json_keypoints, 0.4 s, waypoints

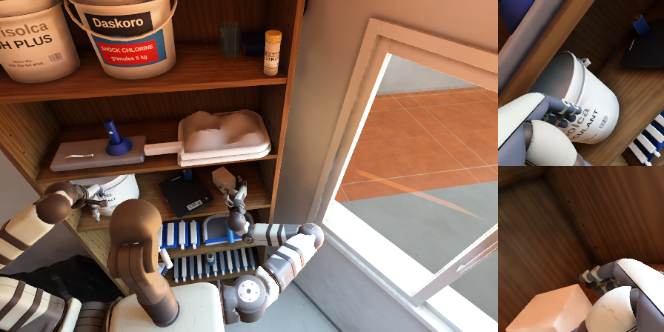R 558 -222 58, 88 46 -14, 47 -88 1, 81, tips 12 -9 104, 18 86 105, 3 88 105, -10 88 102. L 399 213 205, 0 0 -100, -100 0 0, 81, tips 13 10 103, 18 -89 104, 3 -89 105, -11 -90 102. Camera -189 -151 921, 69 -14 -71, -17 -98 2
{"right": {"points": [453.2, -276.8, 75.2, 535.0, -177.2, 57.6, 581.9, -266.2, 59.0], "thumb": [12.3, -9.0, 103.7], "index": [18.0, 86.4, 105.2], "middle": [3.2, 87.6, 105.4], "ring": [-10.4, 88.1, 102.2]}, "left": {"points": [399.1, 212.8, 325.4, 348.6, 212.9, 205.5, 449.2, 212.9, 205.2], "thumb": [12.6, 10.3, 103.3], "index": [17.8, -89.0, 104.3], "middle": [3.4, -89.5, 105.3], "ring": [-10.6, -90.1, 102.1]}}

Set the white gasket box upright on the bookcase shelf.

{"right": {"points": [437.7, -291.0, 135.5, 527.6, -198.6, 118.2, 567.2, -290.9, 123.3], "thumb": [12.4, -8.8, 104.1], "index": [18.0, 87.5, 104.7], "middle": [3.2, 87.6, 105.3], "ring": [-10.4, 87.5, 102.1]}, "left": {"points": [398.7, 212.3, 325.5, 348.3, 212.4, 205.6, 448.9, 212.4, 205.5]}}
